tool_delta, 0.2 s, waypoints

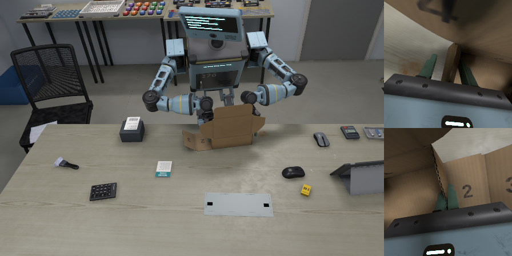R 30 1150 1198, 5 91 -40, -99 0 -11, 3. L 253 1126 1197, 4 90 -43, -99 -2 -12, 50. Base. Camera 1169, -4 66 75, 100 6 0

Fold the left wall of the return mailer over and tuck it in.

R495502511500501500497 L500497503501500500499 B500500500
